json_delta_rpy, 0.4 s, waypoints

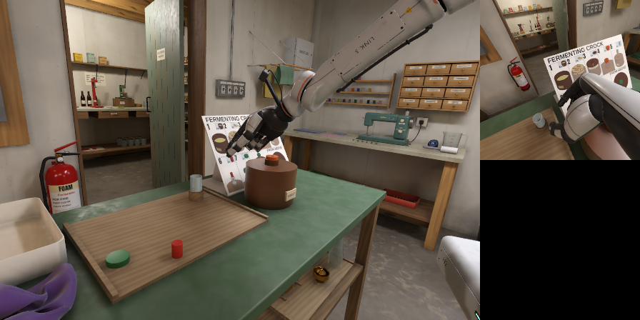R 731 -170 179, 58 34 -74, 48 -88 -4, 27, tips 21 33 176, 22 101 178, 9 62 105, -14 57 94, -30 56 85. Camera 418 526 341, 36 -90 -25, -92 -38 5

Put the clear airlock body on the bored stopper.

{"arm": {"position": {"x": 90.0, "y": 42.4, "z": -62.3}, "rotation": {"roll": -0.6, "pitch": -3.2, "yaw": -17.2}, "thumb": {"thumb_x": 0.1, "thumb_y": -0.2, "thumb_z": 0.0}, "index": {"index_x": -0.8, "index_y": 0.0, "index_z": 0.3}, "middle": {"middle_x": -0.1, "middle_y": 0.0, "middle_z": 0.1}, "ring": {"ring_x": -0.1, "ring_y": 0.0, "ring_z": 0.1}, "little": {"little_x": 0.8, "little_y": 0.0, "little_z": 0.0}}}
